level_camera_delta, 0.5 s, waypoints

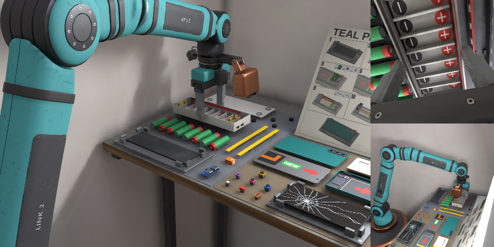R 61 486 1166, 0 100 0, 66 0 75, 77. Camera 1337, -1 41 91, 100 2 0

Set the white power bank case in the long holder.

R403474387500500500491
